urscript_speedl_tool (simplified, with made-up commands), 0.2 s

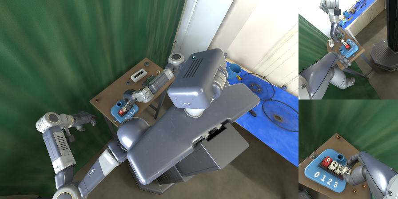R -53 869 485, 1 100 0, -76 1 64, 16, tips 15 31 124, 24 62 126, 7 61 125, -10 43 56, -22 42 51. L -265 820 297, 0 100 0, -74 0 -67, 40, tips 15 -20 124, 23 -74 125, 6 -75 126, -10 -40 66, -21 -39 60. Base. Camera 956, 8 86 51, 100 -9 0

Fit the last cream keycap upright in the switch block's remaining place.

right: speedl(in_tool([0.002, 0.001, 0.006, -0.02, 0.03, -0.02]), a=5)
right: rq_move(252)
right: set_thumb([0.000, 0.000, 0.000])
right: set_index([0.000, 0.000, 0.000])
right: set_middle([0.000, 0.000, 0.000])
right: set_ring([0.000, 0.000, 0.000])
right: set_little([0.000, 0.000, 0.000])
left: speedl(in_tool([0.000, 0.000, 0.000, 0.00, 0.00, 0.00]), a=5)
left: rq_move(151)
left: set_thumb([0.000, 0.000, 0.000])
left: set_index([0.000, 0.000, 0.000])
left: set_middle([0.000, 0.000, 0.000])
left: set_ring([0.000, 0.000, 0.000])
left: set_little([0.000, 0.000, 0.000])
set_base([0.000, 0.000, 0.00])
